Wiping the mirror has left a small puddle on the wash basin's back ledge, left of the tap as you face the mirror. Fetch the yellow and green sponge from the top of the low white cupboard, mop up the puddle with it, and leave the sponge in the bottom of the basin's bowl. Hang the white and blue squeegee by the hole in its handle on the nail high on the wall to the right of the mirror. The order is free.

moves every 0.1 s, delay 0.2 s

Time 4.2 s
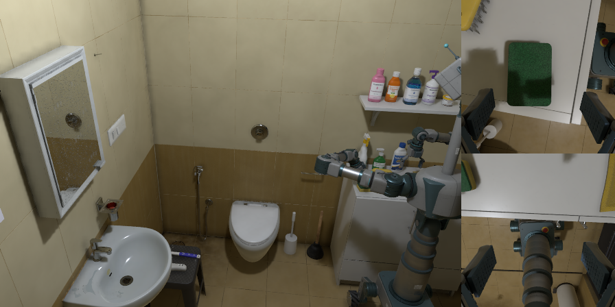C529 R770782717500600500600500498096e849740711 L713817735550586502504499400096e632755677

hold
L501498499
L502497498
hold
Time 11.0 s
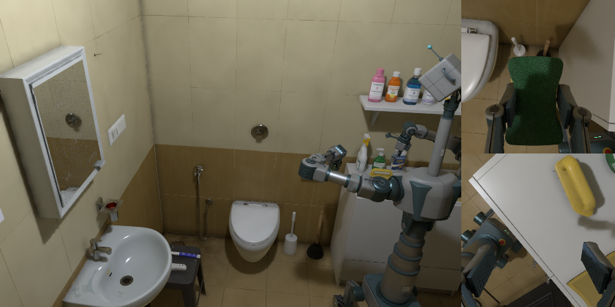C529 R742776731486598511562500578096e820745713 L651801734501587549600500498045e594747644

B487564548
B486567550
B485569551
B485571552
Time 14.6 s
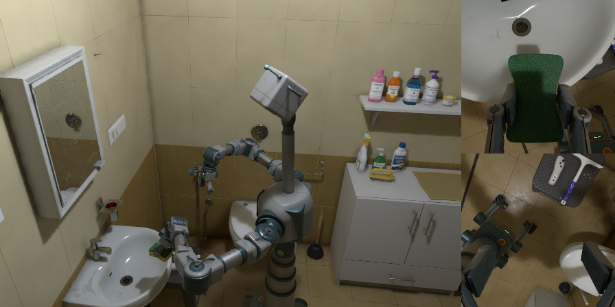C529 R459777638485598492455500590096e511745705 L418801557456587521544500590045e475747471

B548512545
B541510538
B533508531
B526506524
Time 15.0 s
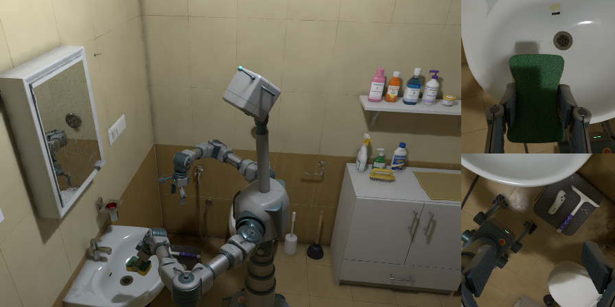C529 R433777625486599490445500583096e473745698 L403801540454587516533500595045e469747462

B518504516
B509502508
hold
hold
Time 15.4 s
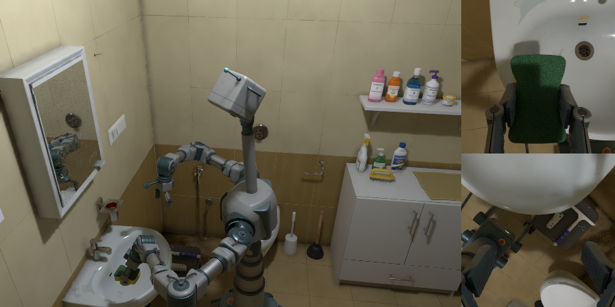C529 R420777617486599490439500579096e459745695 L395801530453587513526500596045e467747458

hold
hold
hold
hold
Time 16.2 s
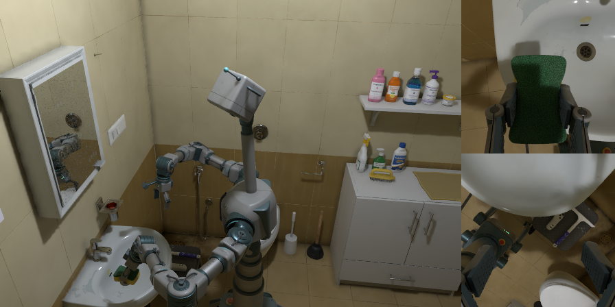C529 R421776617486598489439500580096e459745694 L396801530452587513526500596045e467747458

L481506501500498500500
L467510501500497500500
L456513501500496501500
L452515501500495501500e470501525
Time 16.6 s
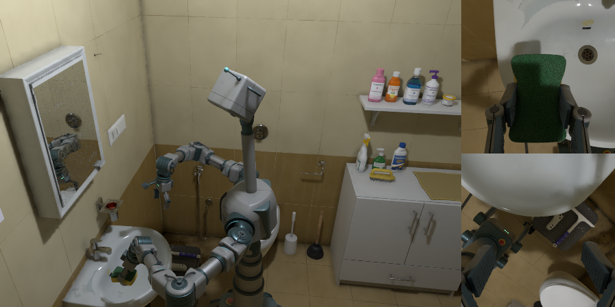C529 R421776617486598489439500580096e459745694 L390803530453587512524500597045e462747461

L451515501500495501500e470503528
L451515501500495501500e471504530
L452516501500495501500
L454514502500496502500
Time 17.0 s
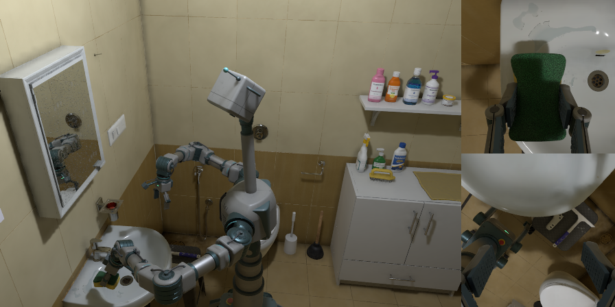C529 R421777618486598489439500580096e459745694 L366812530452587508517500599045e450749472

L459517502499497501500
L465516502499498501500
L474516503
L484514502500499502500
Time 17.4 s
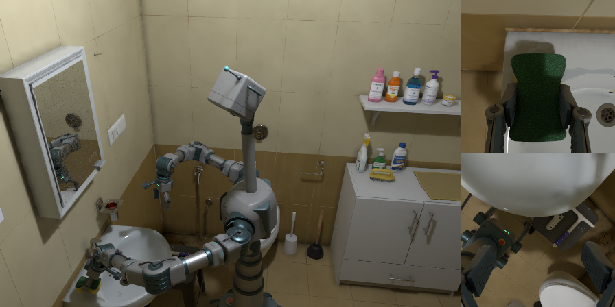C529 R421776618486598489439500580096e459745694 L349818531452587506512500599045e440754486

L492512502
L497508501
L500504501
hold
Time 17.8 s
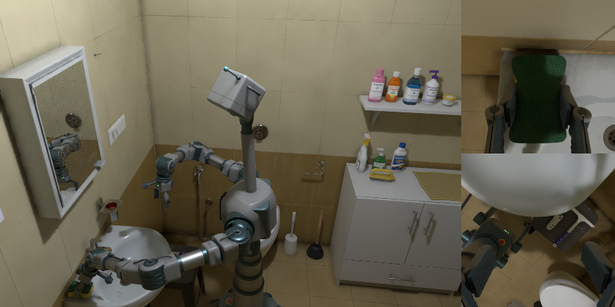C529 R421776618486598489439500580096e459745694 L342825531451587505511500599045e437758491

L502500500
hold
L501500501
hold
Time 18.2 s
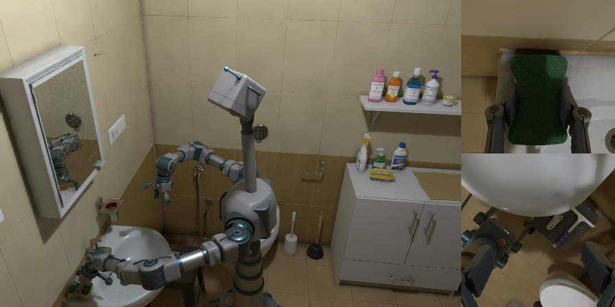C529 R421776618486598489439500580096e459745694 L342826531450586505511500599046e437758490

L498501499
L495502498
L495503501
L496503505
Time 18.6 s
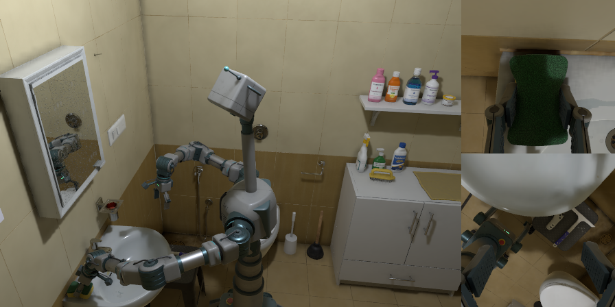C529 R421776618486598489439500580096e459745694 L340826531450586505511500599046e437759491

L499503512
L502502518
L503502521
L504503522
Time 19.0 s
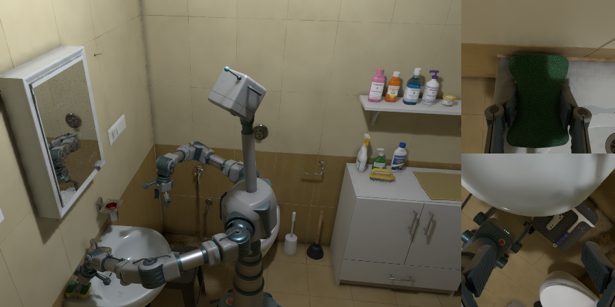C529 R421776618486598489439500580096e459745694 L339827534450586505511500599046e435760495

L504503522
L505502522
L505503523
L504503522
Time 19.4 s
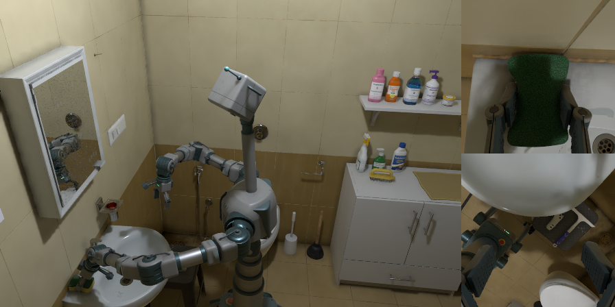C529 R421776617486598489439500580096e459745694 L340827543450586505511501599046e433760499

L504502521
L504502521
L504502519
L505502517
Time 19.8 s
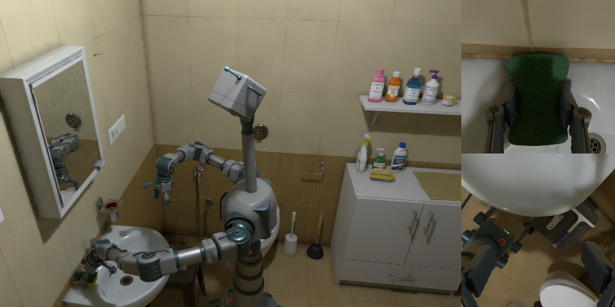C529 R421776618486598489439500580096e459745694 L341827552450586505511501599046e432760503

L505502517
L505503517
L504503516
L505503515
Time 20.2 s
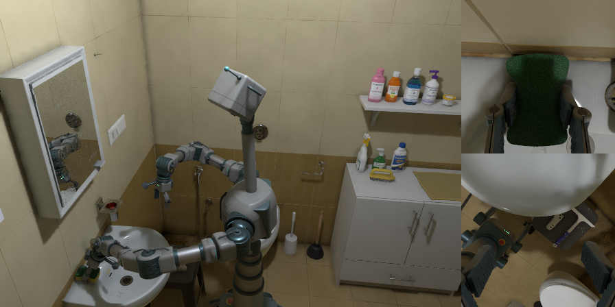C529 R421776617486598489439500580096e459745694 L342827557450586505511501599046e431761507

L506503511
L508503507
L509503504
L510503502
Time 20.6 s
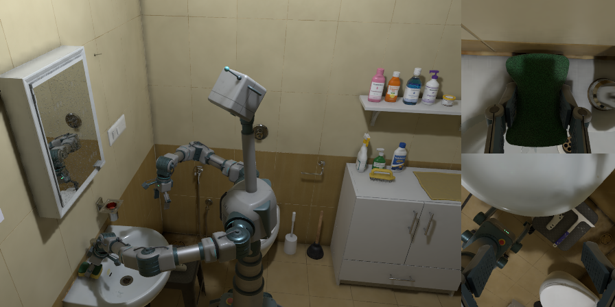C529 R421776618486598489439500580096e459745694 L344827561450586505511500599046e431761508

L510503501
L509503500
L509503499
L508503497
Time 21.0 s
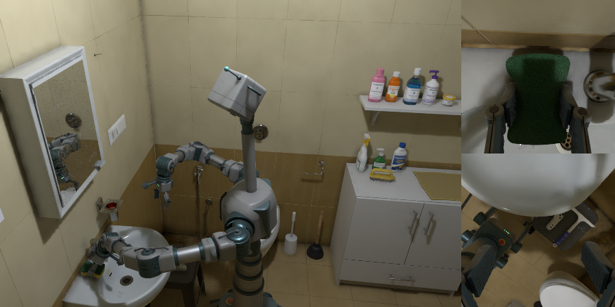C529 R421776618486598489439500580096e459745694 L346828562449586505511500599046e431760505

L505502495
L502502492
L501502490
L501502490
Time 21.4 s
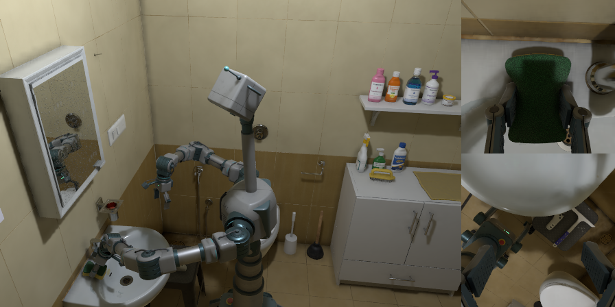C529 R421776618486598489439500580096e459745694 L348828560450586506511500599046e432760503

L500502489
L500503488
L500503487
L500502485
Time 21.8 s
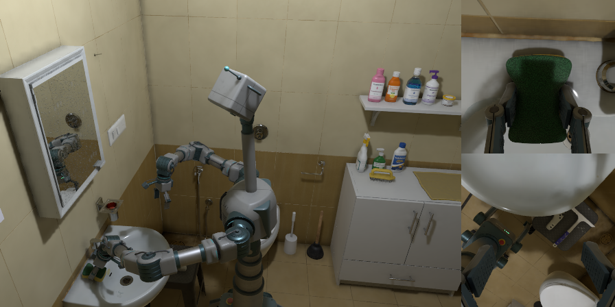C529 R421776618486598489439500580096e459745694 L348829556450586506511500599046e433761500

L501502483
L501503482
L502503482
L503503481
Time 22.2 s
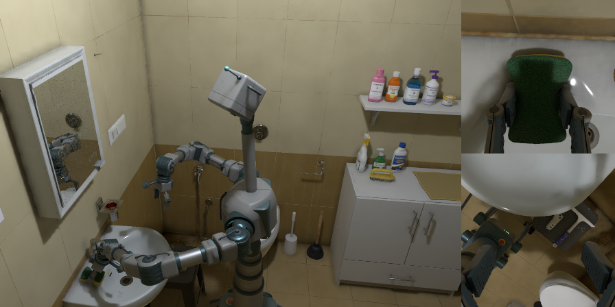C529 R421776618486598489439500580096e459745694 L348829550450586506512500599046e435761496

L504503481
L505503480
L506503480
L507504479
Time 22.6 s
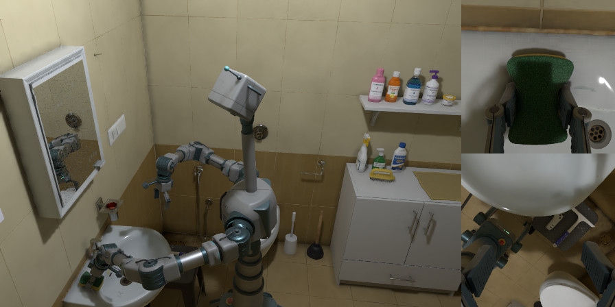C529 R421776618486598489439500580096e459745694 L349829544450586506512500599045e437761491

L509505479
L510506479
L511505480
L513505481
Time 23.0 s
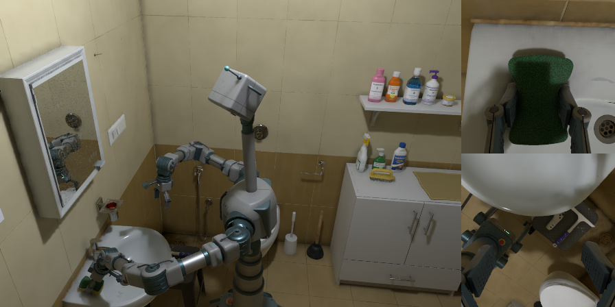C529 R421776618486598489439500580096e459745694 L352829536449586506512500599045e441761484

L512506484
L510506487500499498500
L507506490
hold
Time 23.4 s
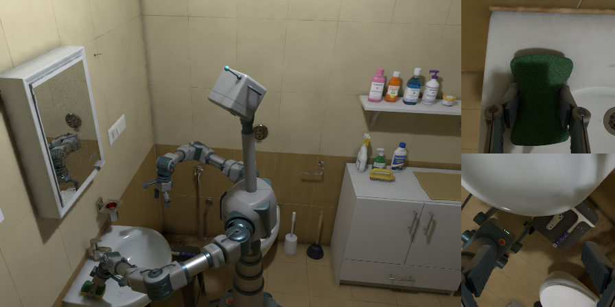C529 R421776618486598489439500580096e459745694 L355829532449586506512500599044e444761479

hold
hold
L505495498
L509490499
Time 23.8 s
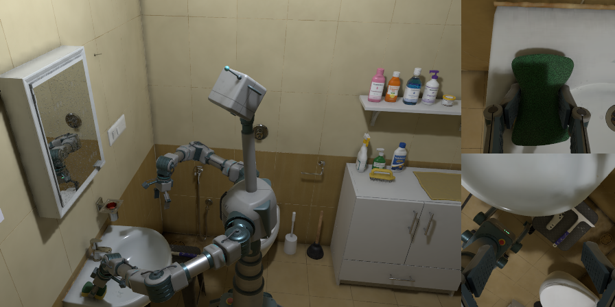C529 R421776618486598489439500580096e459745694 L356829531449586506512500599044e444761479

L514482505500499498500
L520477514500500497500
L526485527500500496500
L531497537499499494500e489496515
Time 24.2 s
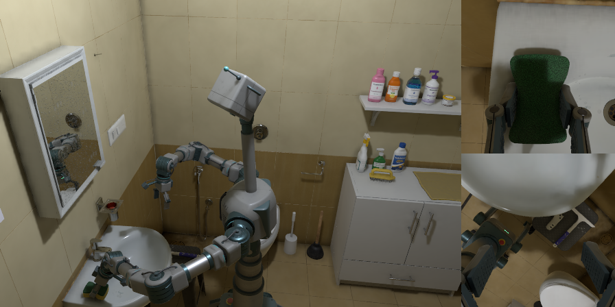C529 R421776617486598489439500579096e459745694 L362823533452587506511500599045e446758477

L534506542499500492500e486498520
L534508543499500491500e485500523
L532512540499500492500
L527517537499500493500
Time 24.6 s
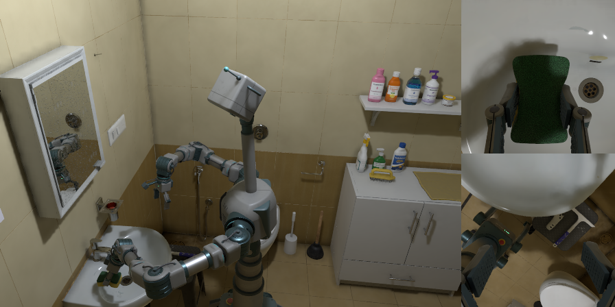C529 R421776618486598489439500580096e459745694 L375824550461592504511500599045e441756484

L518527532
L509535527
L505540523500500499500e490522527
L503540521e492521526
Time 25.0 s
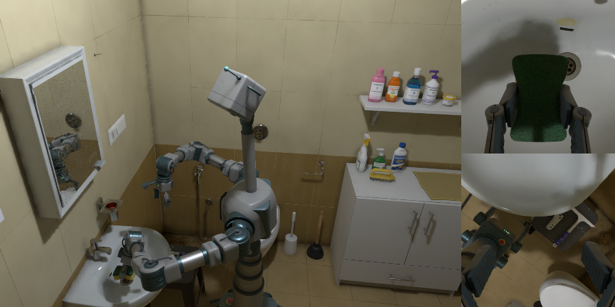C529 R421776618486598489439500580096e459745694 L383834563467594503511500599045e436763494

L502535517e495521522
L502529512e497519517
L502522506e499515511
L501517502e500512508
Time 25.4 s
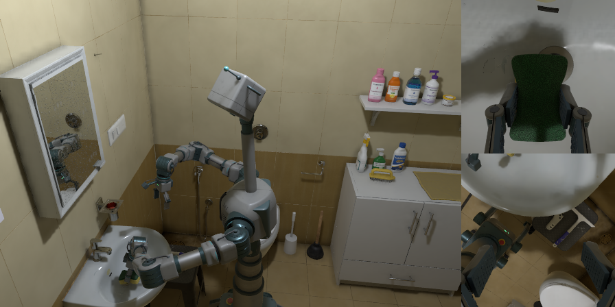C529 R421776618486598489439500580096e459745694 L383852572468595503510500599045e433771503

L501512500
L501507499
L501503499
L501501500
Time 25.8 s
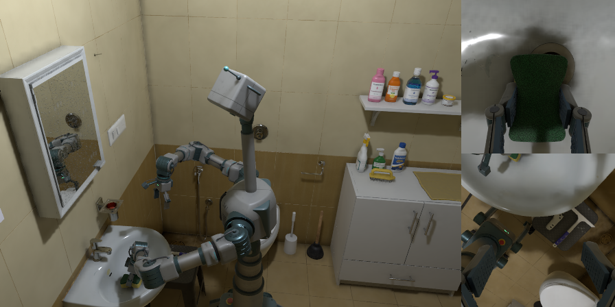C529 R421776618486598489439500580096e459745694 L383858573468595503510500599046e433774505

hold
hold
R504502506500501500460 L501499499500500500536
R508507514500503499460
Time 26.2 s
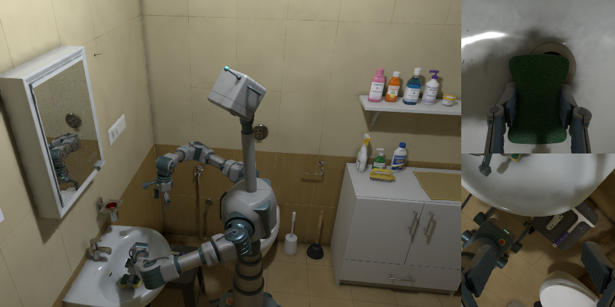C529 R421776618486598489439500580096e459745694 L383859573468595503510500599046e433775505

R513514525500506499460 L501499500
R518519534501508498466
R521522540501509498500 L502495501
R522523541500509498500 L502489500
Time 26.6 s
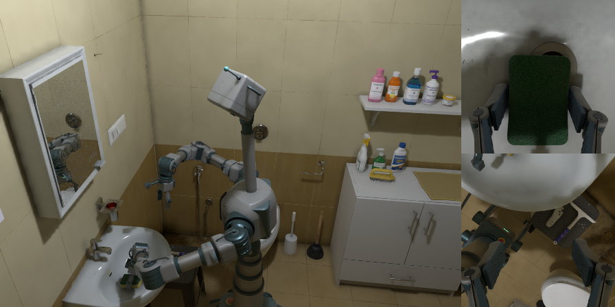C529 R425781626486599490445500583058e466749703 L383859572468595503511500599082e433775505

R522523541500509498500 L503478499
R522523541501509497500 L505467497500500500514
R522523541501509497500 L508458492e501477485
R522523541501509498500 L512455487e504474480
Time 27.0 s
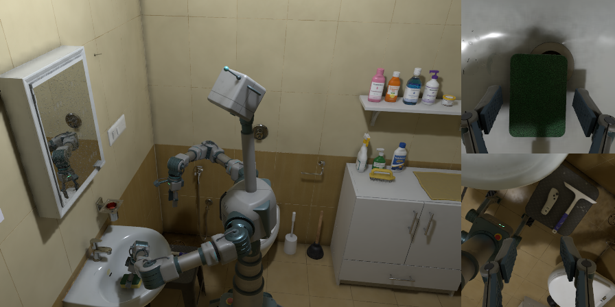C529 R435793646489599493458502591052e482755717 L385851572468595503510500599082e434771502

R522523541501509498500 L516454482e508475474
R522523541501510497500 L518453478e511476472
R521524540501510497500 L519453476e513477472
R520525538502509498500 L519453476e515477472
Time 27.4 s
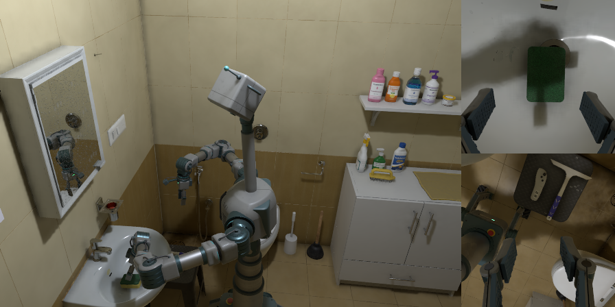C529 R442803662490599494470502595052e502759727 L390834566467594504511500599096e437760491

R517530531502509498500 L520454475e517479473
R513535522501509498500 L520455473e520481472
R507542512501509498500 L521461469e523483472
R503548504501510498500 L524467465
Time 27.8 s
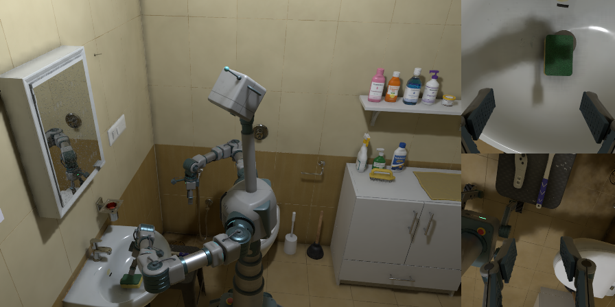C529 R450816677493600497484502599052e516760730 L399814556467594504511500599096e445750478

R501550499501510498500 L525471462
R502551499501510498500 L524475462
R502550499501509498500 L518480471
R501550499501509499500 L513487481
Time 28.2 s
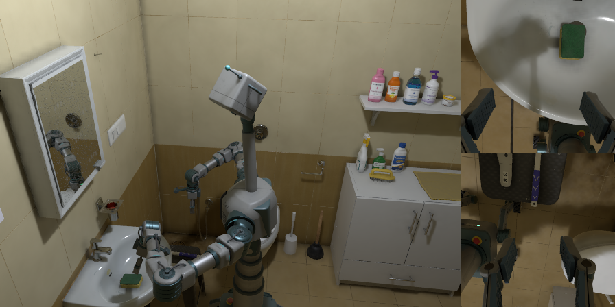C529 R451838680497600498498502600052e514766729 L409800542467594504511500599096e459746464

R501550499501508499500 L507494490
R502549499501507499500e484519493
R503547499501505500500e485517493
R505545499
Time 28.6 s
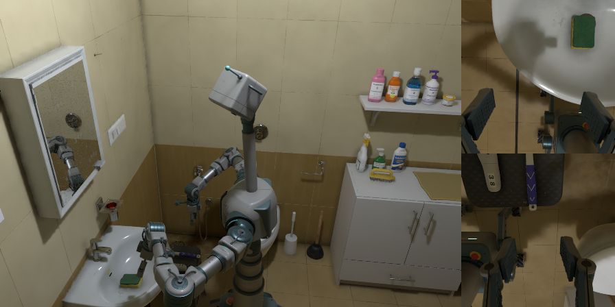C529 R451860679500600500511500599052e507775726 L413796534467595504511500599096e464747460

R506544499
R506544499
R506544500
R506544500
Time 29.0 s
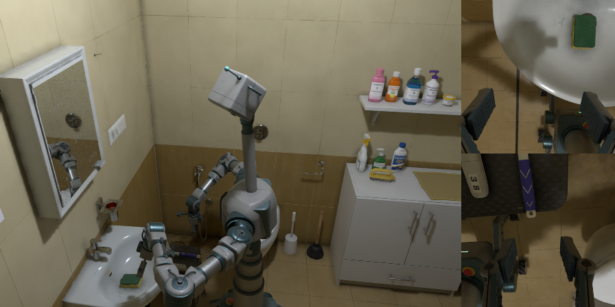C529 R453884679500600500515500599052e503784722 L413796535468595503511500599096e464747460

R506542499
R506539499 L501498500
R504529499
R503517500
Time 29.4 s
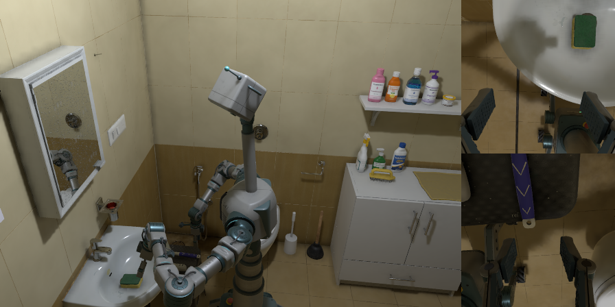C529 R455901679500600500515500599052e500794717 L413796535468595503511500599096e464747460

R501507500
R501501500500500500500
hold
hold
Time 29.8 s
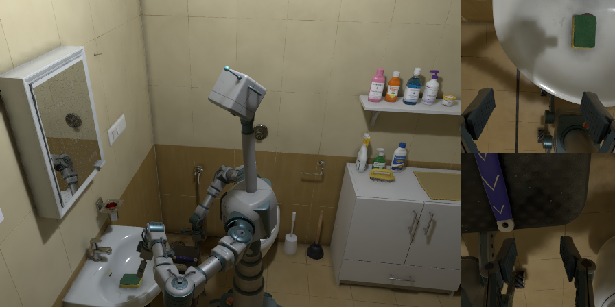C529 R456908679500600500515500599052e499797715 L413796535468595503511500599096e464747460

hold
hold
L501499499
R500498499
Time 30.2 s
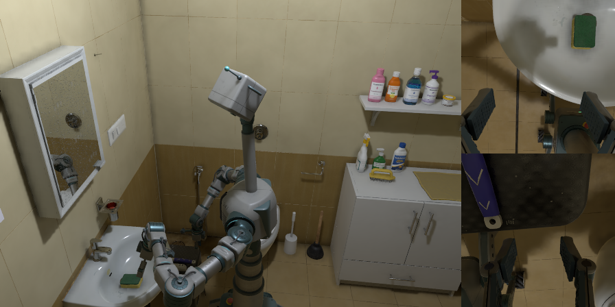C529 R456908679500600500515500599052e499797715 L413796535468595503511500599096e464747460

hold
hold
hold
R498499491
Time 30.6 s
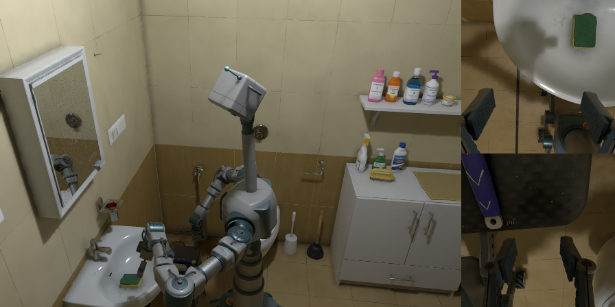C529 R455908679500600500515500599052e499796715 L413796534468595503511500599096e464747460

R494499482500501501500
R490499472500502502500
R487499465501502502500
R486499461501502502500
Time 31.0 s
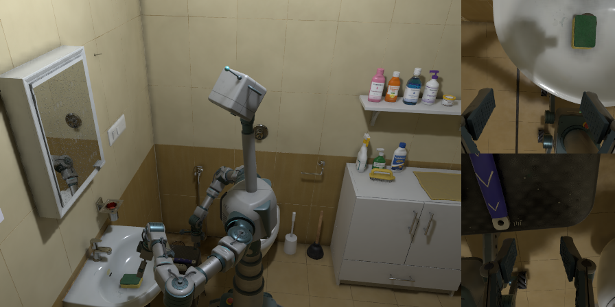C529 R454908674499600500516500599052e497799712 L413796534468595503511500599096e464747460

R486499461500503502500
R486499461500503502500
R486498461501503503500
R486498462
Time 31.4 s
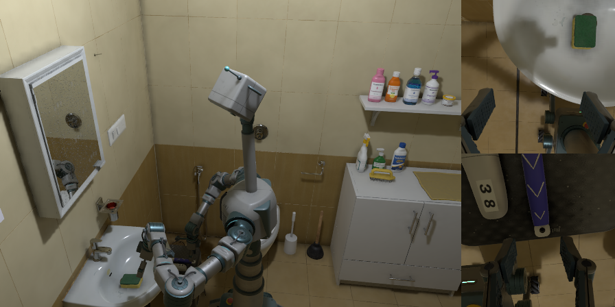C529 R448908657497600501520500598052e490805704 L413796534468595503511500599096e464747460

R486499462500502502500
R486499461500503503500
R487499462500503503500
R487498462500503502500
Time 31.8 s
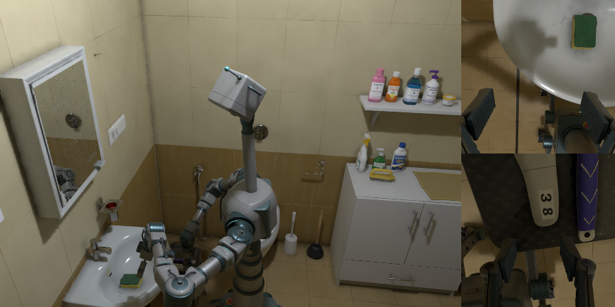C529 R441908638493600502524500597052e483811693 L413796534468595503511500599096e464747460

R487499463501502502500
R489499469500502502500
R492498479
R497498489500501501500
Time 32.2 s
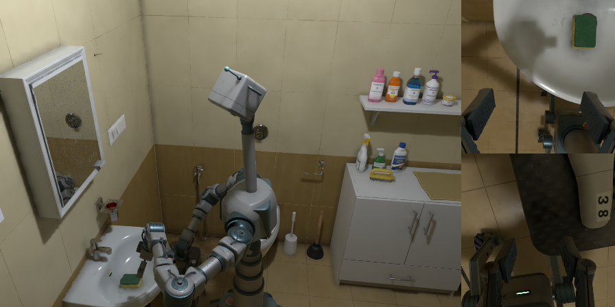C529 R436908623491600503527500596052e477815680 L413796534468595503511500599096e464747460

R500499497500500501500 L501498501
R501499501
hold
hold
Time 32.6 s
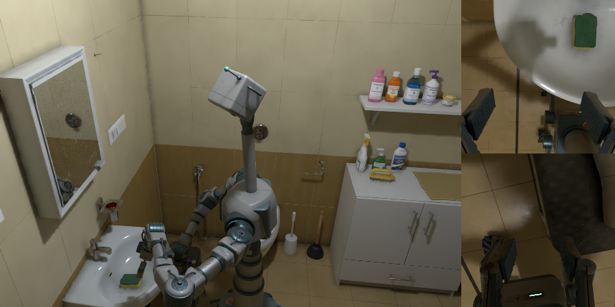C529 R434908619490599503528500596052e476815678 L413796534468595503511500599096e464747460

hold
R501499501
hold
R501499501
